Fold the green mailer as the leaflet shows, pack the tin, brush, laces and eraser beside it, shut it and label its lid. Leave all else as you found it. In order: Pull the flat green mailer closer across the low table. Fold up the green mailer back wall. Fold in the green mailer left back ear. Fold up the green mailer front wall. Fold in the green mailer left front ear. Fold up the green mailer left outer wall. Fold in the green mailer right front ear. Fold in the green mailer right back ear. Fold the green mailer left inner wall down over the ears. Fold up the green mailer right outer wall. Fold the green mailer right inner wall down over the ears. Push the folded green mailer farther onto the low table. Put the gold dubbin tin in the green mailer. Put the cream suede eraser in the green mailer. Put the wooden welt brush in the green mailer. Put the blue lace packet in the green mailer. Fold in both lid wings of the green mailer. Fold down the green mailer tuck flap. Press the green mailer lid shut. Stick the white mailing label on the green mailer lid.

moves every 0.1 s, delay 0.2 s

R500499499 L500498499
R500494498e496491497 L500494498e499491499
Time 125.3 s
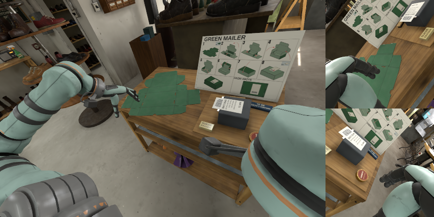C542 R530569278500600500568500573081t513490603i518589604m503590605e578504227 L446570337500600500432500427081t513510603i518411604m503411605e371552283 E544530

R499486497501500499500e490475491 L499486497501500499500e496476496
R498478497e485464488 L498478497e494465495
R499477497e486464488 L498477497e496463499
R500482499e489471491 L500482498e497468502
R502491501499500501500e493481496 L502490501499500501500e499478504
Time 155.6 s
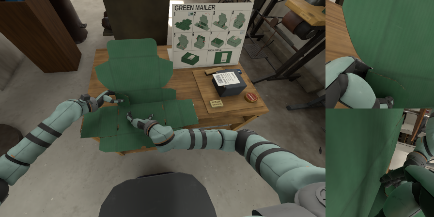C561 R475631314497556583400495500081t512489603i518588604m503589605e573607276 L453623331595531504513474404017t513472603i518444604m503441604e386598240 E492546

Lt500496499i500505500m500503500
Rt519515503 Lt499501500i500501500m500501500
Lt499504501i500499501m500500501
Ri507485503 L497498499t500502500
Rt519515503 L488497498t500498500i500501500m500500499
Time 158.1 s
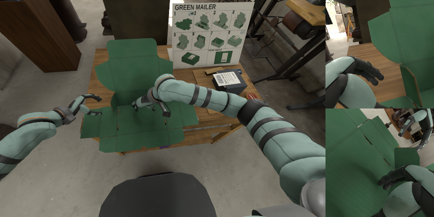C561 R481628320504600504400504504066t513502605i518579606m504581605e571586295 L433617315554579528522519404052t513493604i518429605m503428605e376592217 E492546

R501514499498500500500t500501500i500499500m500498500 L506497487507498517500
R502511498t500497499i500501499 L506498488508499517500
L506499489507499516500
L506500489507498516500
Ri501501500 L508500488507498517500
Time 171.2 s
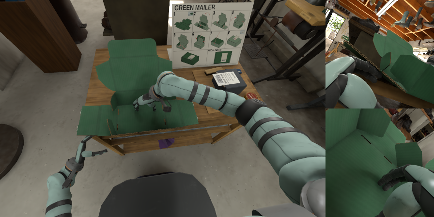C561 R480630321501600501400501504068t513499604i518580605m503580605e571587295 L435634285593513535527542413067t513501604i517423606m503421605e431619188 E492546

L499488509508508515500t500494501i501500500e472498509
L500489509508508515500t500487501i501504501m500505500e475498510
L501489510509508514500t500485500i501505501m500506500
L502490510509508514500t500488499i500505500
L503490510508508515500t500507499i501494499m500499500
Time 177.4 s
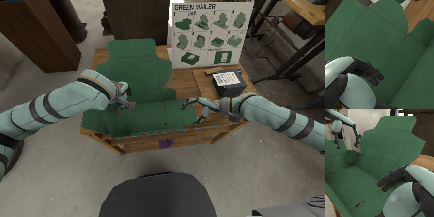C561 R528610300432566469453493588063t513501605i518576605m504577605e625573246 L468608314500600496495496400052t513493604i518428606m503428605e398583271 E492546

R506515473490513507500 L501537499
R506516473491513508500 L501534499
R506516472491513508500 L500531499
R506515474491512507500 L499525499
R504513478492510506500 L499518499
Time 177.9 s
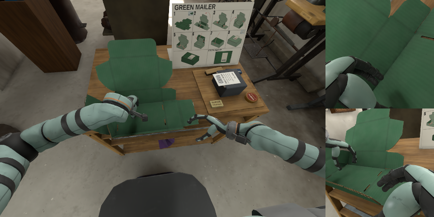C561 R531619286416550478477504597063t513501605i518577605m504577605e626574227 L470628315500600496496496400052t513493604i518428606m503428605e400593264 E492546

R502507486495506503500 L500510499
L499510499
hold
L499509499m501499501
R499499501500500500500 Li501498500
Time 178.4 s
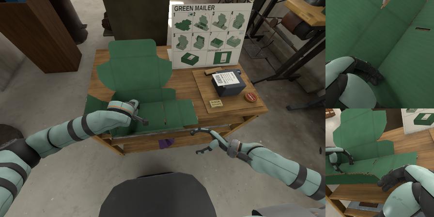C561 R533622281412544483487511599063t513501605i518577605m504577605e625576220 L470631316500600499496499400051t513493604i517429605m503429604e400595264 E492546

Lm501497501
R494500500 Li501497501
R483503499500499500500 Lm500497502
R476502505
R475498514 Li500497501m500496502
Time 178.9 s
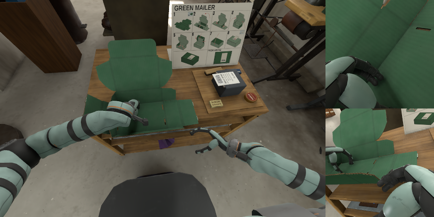C561 R531623281412544483486511599063t513501605i518577605m504577605e622582218 L470631316500600499496499400051t513493604i518429605m503429604e400595264 E492546

R476493523 Li501496501
R478488529500500501500 Lm501496502
R477487527t500501500i500498500m500499500 Li501496500
R470490520501501502500t500507500i500494500m500497500
R467493512502501503500t501515500i500490500m500494500
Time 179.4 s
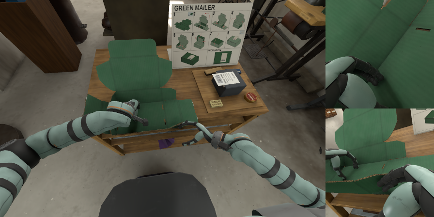C561 R516620292411543482485511598062t513502605i517576605m504577605e610600225 L470630316500600500496500400052t513493604i518429606m503429605e400595264 E492546

R471497505503500502500t501526497i500483499m500490499
R478499501t501524496i500484498m500489499 Li501495500m501495502
R486500499502500500500t499493500i501505500m500499500
R491501499502500500500t500486501i501509501m500500501
R492501499502500500500i501510501 Li500494500m500494502
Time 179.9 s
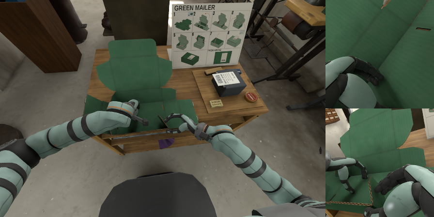C561 R504619296410541484486507599025t513525603i517559604m504566604e598611228 L470630316500600500496500400052t513493604i518429605m504429605e400595264 E492546

R493502499502500500500t500498500i501502500m500497500
R494502499t500502500i501499500m500496500
R495502499501500500500t500506500i500496500m500501500
R495502499502500501500i500495500m500502500
R495502499t500504500i499495500 Lm500494502
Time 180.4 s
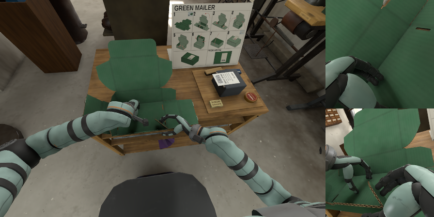C561 R500620295410541486486503599040t513514604i518567605m504566605e594613227 L470630316500600500496500400052t513493604i518429605m503429605e400595264 E492546

R495501499501500500500t500504500i499500500 Li500494500
R496501499501500500500t500501500i500499500m500499500 Lm500493502
R498500500501500500500t500505499i500497499m500497499
R505498501t500505499i500495499
R515496503m500497500 Li501494499
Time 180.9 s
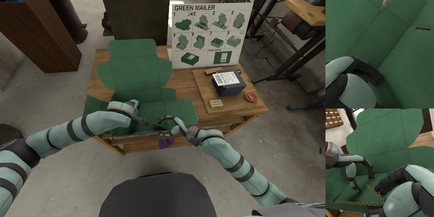C561 R498621294410541487486500599035t513518604i518564605m504567605e592614225 L470630316500600500496500400052t513493604i517429605m503428605e400595264 E492546

R522495504t500502500
R525494504t500498500i500500501 Lm501493502
R525494504t500492501i500506501m500503501
R524494504t500490501i500507501 Li500499500
R524494505m500503500 Li500500501
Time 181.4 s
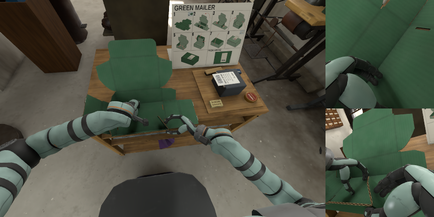C561 R508619295410541487486500599030t513520604i518561605m504564605e604606227 L470631316500600499496499400055t513494604i518424605m503429604e400595264 E492546

R524495507500500499500t500493500i500505500m500504500 Li500501501m500492503
R521497514500500497500t500497500i500503500e519479513 Lt499499500i499502501m500491503
R517498525501500494500t500495500i500505500m500505500e511486521 Lt500499500i499503500
R512500537501500491500e503493531
R505503547502500488500t500495500i500505500m500505500 Lt500496500i500502500m500498501
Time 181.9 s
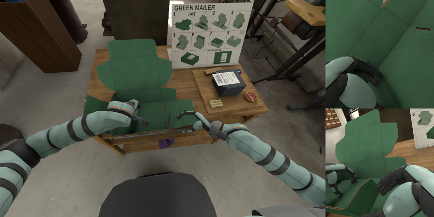C561 R521617303412545488486500599049t513509605i518570606m504570606e616594234 L470630316500600500496500400055t513494604i518424605m503429605e400595264 E492546

R501505552502500486500t500495500i500504500m500504500 Lt500492500i500505501m500501501
R500505554502500486500i500504500m500504500 Lt500490500i500506501m500502501
R499506554502501489500t500497500 L499509498t500494500m500501501
R497506554501501492500 Lt500498500i500504500
R495507553 Lt500501500m500499500
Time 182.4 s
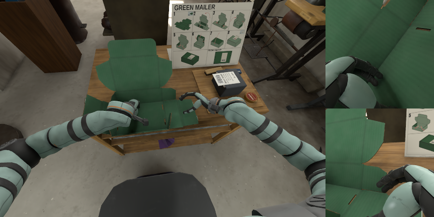C561 R523620327423563488485500599061t513503605i518576606m504576606e610592258 L470630316500600499496499400049t513489605i518425605m503430605e400594264 E492546

R493507553e471503537 Li500503500
R488507545 Lt500502500
R481508531 Lm500498501
R478504511499501503500 Lt500503500i500502500
R480497487496501506500
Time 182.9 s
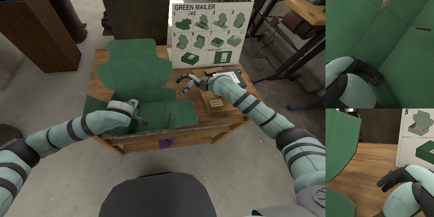C561 R520624354426566489486501599063t513502605i518577606m504577605e596593276 L470630315500600499496499400049t512489604i518425605m503430604e400594263 E492546

R487495479496501506500
R494496488 Li500502501
hold
hold
R499500500 Lt500503500
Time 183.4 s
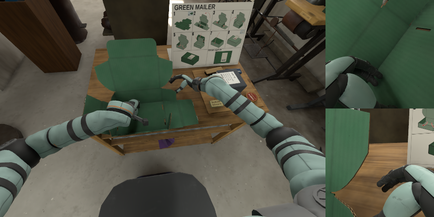C561 R512623350421560487486504599062t512502605i518577606m504577605e595595274 L470630315500600499496499400049t512489604i518425605m503430604e400594263 E492546

hold
Rt501499499
R498501500
hold
R498500500
Rt501499500
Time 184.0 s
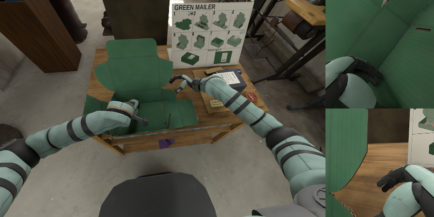C561 R512624350421560487486504599063t513502604i518577606m504577605e595596274 L470630315500600499496499400050t512490604i518425605m503430604e400594263 E492546

R499499500
R499498499499500501500
R494496490495500505500
R488494480491501510500t500501501i500499500m500499500
R481495477488502513500
R474498479486502512500t501503500m500498500
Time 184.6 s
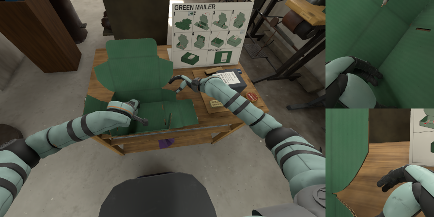C561 R510622347418555484486508599063t513502604i518577606m504577605e596597272 L470630315500600499496499400050t512490604i518425605m503430604e400594263 E492546

R473500485488501509500t501501500i500501500m500499500
R476502490492501506500t501509500i500495500m500497500
R483502494495501503500t502519499i500487500m500493499
R489501497498501502500t502523497i500484499m500491499
R492501498t501520496i500486498m500491498
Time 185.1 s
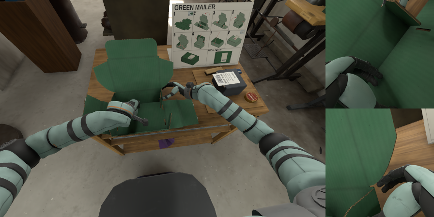C561 R497622338409536477486526596047t513512605i518571606m504572605e590602271 L470630316500600499496499400050t512490604i518425605m503430604e400594263 E492546

R494502498500500501500t500505499i500497499m500497500
R494502499499500501500t499489502i500502500m500498501
R494501500499501501500t499490502i500502501
R493501500500501501500t499494501m500496500
R494502500500500501500t500506499i500496500m500499500
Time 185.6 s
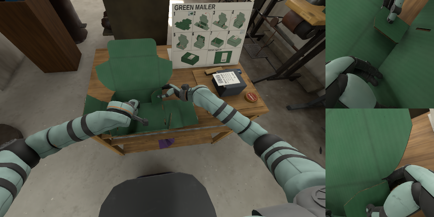C561 R494623337408533478486526595031t513520604i518563605m504565605e588603271 L470630316500600499496499400050t512490604i518425605m503430604e400594263 E492546

R494502501500500501500t500509499
R494502501i500496499
R496501500t500506499i500497499m500499500
R499500500i500497500
R508498501t500501500i500499500m500498500
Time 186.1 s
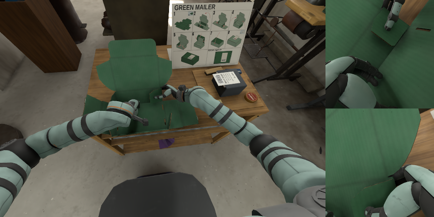C561 R491624338408532478486526596024t513524604i518559605m504563605e586605271 L470630316500600499496499400050t512490604i518425605m503430604e400594263 E492546

R518495503t500495501i500502500m500499500
R523494504t500490501i500505500m500502500
R523495504t500493500i500502500m500500501
R523495503t500490500i500506500m500505500
R523494503t500497500i500502500m500501500
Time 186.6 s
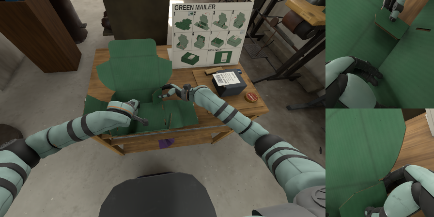C561 R499622339408532478487526596032t513519604i518562605m504563605e592602270 L470630316500600499496499400050t513490604i518425605m503430604e400594263 E492546

R522494503t500493500i500506500m500506499
R520495502t500498500i500501500m500502500
R517494500501500501500t500494500i500506500m500507500
R513493498502500501500t500498500i500502500m500502500
R509493496502500501500t500494500i500506500m500506500
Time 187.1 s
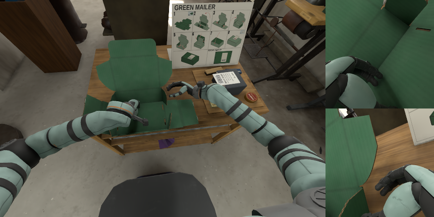C561 R511620340408532478486526596044t512511604i518567605m504568605e599598267 L470630316500600499496499400050t513490604i518425605m503430604e400594263 E492546

R506492495503500501500t500498500i500501500m500501500
R503493493503500501500t500494500i500506500m500506500
R501492492503500502500t500498500i500502500m500501500
R500492492504500502500t500493500i500506500m500506500
R499492491504500502500t500498500i500501500m500502500
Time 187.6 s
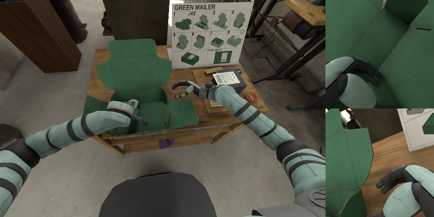C561 R515616337407531480486520597057t512505604i518574605m503574605e602598263 L470630316500600499496499400050t513490604i518425605m503430604e400594263 E492546

R499491490504500502500t500494500i500506500m500507500
R499491490504500502500t500498500i500502500m500502500
R498492490504500502500t500493500i500507500m500507500
R497492490504500502500t500498500i500502500m500502500
R492492489505500504500t501494499i500506499m500507500
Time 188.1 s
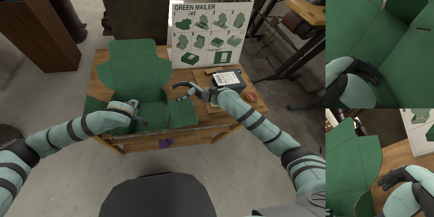C561 R515612332406529483486512598069t512499605i518580605m503580605e604599258 L470630316500600499496499400050t513490604i518425605m503430604e400594263 E492546

R485492488506500507500t501497500i500503500m500503500
R474496489507500511500t500495499i500505499m500505500
R466500491506500513500t500499500i500501500m500501500
R466502493505500513500t500499500i500501500m500502500
R471501495505500511500
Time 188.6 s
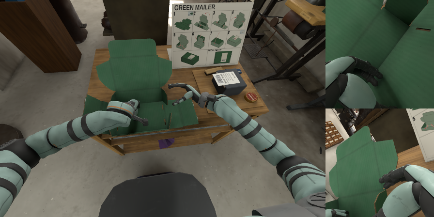C561 R506608326403518486485499599081t513492604i518587605m503587605e596608252 L470630316500600499496499400050t512490604i518425605m503430604e400594264 E492546

R483500497503500507500
R494500499
hold
hold
hold
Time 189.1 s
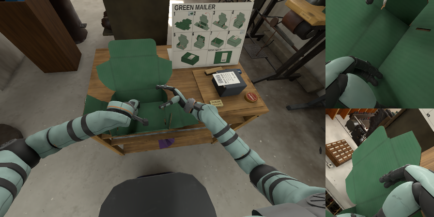C561 R496609324401505486486492599081t513491604i518588605m503588605e585615248 L470630316500600499496499400050t513490604i518425605m503430604e400594264 E492546

hold
R499504500492500499500i500499500m500499500
R499508497486500498500e517489511
R501506490490500498500e515492501
R502502482496500499500i500501500m500501500
R503501478498500500500
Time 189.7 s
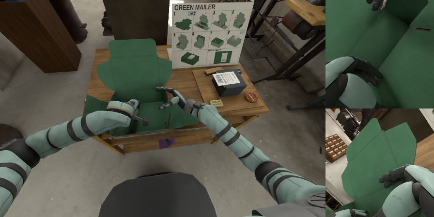C561 R496611322401505486486505599081t513491604i518587605m504588605e590612250 L470630316500600499496499400050t513490604i518425605m503430604e400594263 E492546

R503502477499500500500m499500500
R502504479503500500500
R501505483506500501500t500502501i500498501m499498500
R501505490507500501500t500505501m499499500
R500504497506500501500t500510502i500496501m499498500
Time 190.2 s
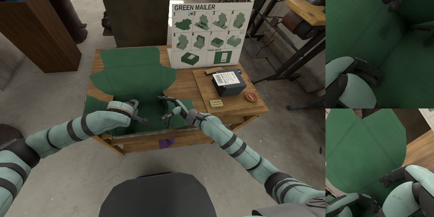C561 R498613312401505487487502599081t513491604i518588605m504588605e593613240 L470630316501600499496499400051t513490604i518425605m503430604e400594264 E492546

R499502500504500501500t500513503i499494502m500497501
R499501501t500514502i499492502m500495501
R499501502501500500500
R499501502502500500500t499505500
R499502502t498502499i500498500
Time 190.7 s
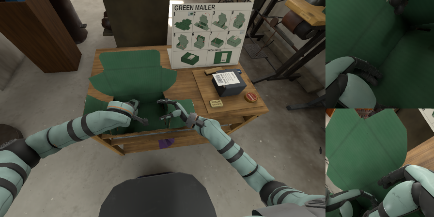C561 R498614311401506487487494599059t515510607i517578607m504583606e589615236 L470630316500600499496499400051t513490604i518425605m503430604e400595264 E492546

R499502502501500501500
R499502501502500501500t497500499i500499500m499499499
R499503501t497500499i500498500m499498499
R498503501501500501500t496501499m499497500
R498503501502500501500t495501499i500497500m499497500
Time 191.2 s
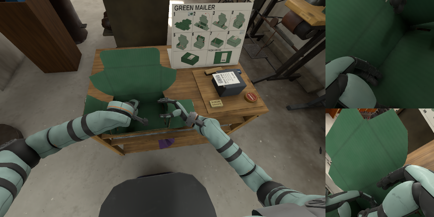C561 R498614312401506487486491599051t518514606i517575607m505581605e587616236 L470631316500600499496499400051t513490604i518425605m503430604e400595264 E492546

R498504502502500501500t495502499i500496499m499496500
R498504502502500501500t495508497i500489498m499489499
R498504501502501502500t495507497i500490498m499490499
R498505501502501502500t495507498i500491498m499490499
R498505501502500501500t495505498i500492498m499491499
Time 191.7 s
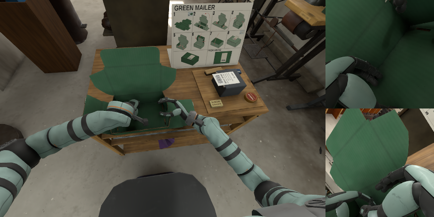C561 R498615313401506487486488598031t519524603i517565606m505570605e585617236 L470631316500600499496499400051t512490604i518425605m503430604e400595264 E492546

R497505501502500502500t494504499i500493499m499492499
R497505502502501502500i500494499m499494499
R498505501502501502500t494497501m499496500
Rt494493502i501500501
R498505500500500501500t494490502i501502501m498500501
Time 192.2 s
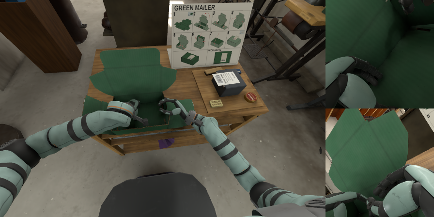C561 R498615314401506487486483598010t519534601i517555604m505559604e582619236 L470631316500600499496499400051t512490604i518425605m503430604e400595264 E492546

Rt494489502i500503501
Rt494489502m498502501
Ri500502501
R498505499t494491501i500502500
Rt494491501
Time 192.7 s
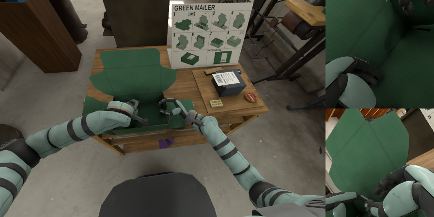C561 R498615315401507487486483598018t519528603i517559605m505559605e582618236 L470631316500600499496499400051t512490604i518424605m503430604e400595264 E492546

hold
hold
hold
Ri500501500
hold
Rt493492501
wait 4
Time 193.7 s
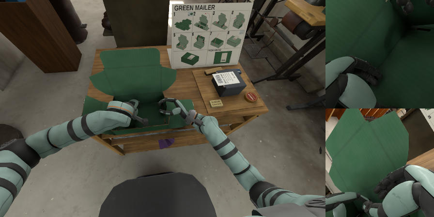C561 R498615315401507487486483598021t519526604i517560605m504559605e582618236 L470631316500600499496499400051t512490604i518424605m503430604e400595264 E492546

hold
Rm499502500
hold
hold
hold
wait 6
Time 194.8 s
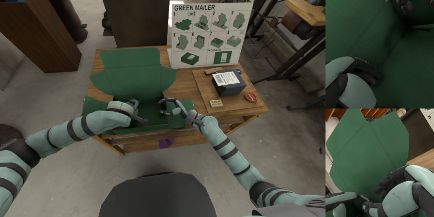C561 R498615315401507487486483598022t519526604i517560605m505559605e582618236 L470631316500600499496499400051t512490604i518425605m503430604e400595264 E492546

hold
hold
L498497498496502501500
L497484498496504500500
L497466500498506500500t500502500i500503500
L496453498499507500500e490474514
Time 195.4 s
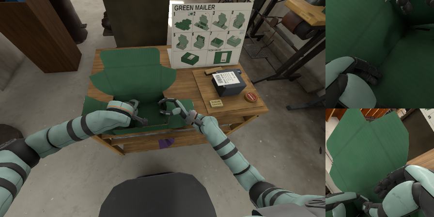C561 R498615314401507487486483598022t519525604i517560605m505559605e583618236 L470629315500600497494497400052t512492604i518426605m503428605e399593264 E492546

L495448498500509500500
L492449498500511499500t500502500i500499500m500498500
L485459496500514499500
L478470494501516499500t500503500i500498500m500498500
L473481493501517499500i500498500m500498500
